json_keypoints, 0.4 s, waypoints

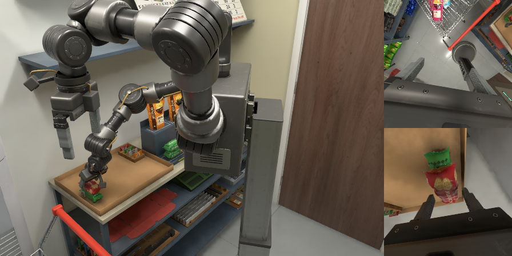R 636 -67 943, 50 -27 -82, 48 88 0, 66. L 297 447 1474, 0 0 -100, 0 -100 0, 110. Base. Camera -71 1017 1822, 19 -87 -45, -98 -21 0
{"right": {"points": [575.3, -34.0, 1041.2, 615.3, -104.5, 942.8, 656.4, -28.6, 943.0]}, "left": {"points": [297.2, 446.8, 1594.3, 297.0, 381.9, 1474.3, 297.0, 511.9, 1474.3]}, "base": [0.0, 0.0, 0.000]}

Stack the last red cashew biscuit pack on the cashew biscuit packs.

{"right": {"points": [574.5, -33.1, 1023.6, 614.4, -103.8, 925.2, 655.5, -27.9, 925.3]}, "left": {"points": [296.2, 447.9, 1594.1, 296.1, 382.9, 1474.1, 296.0, 512.9, 1474.1]}, "base": [0.0, -0.1, 0.000]}
